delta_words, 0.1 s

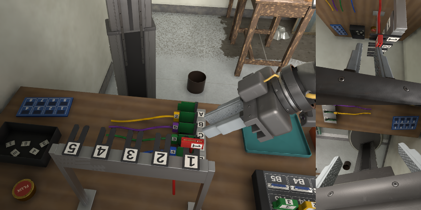R -144 154 564, 0 100 0, -98 0 -21, 110. L 95 338 260, -70 70 10, -24 -10 -97, 24. Camera 660, 0 74 67, 100 0 0

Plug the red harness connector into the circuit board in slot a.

R right 0 tipaway 0 L right 2 up 6 near 23 tipaway 5 ccw 6 tipright 1
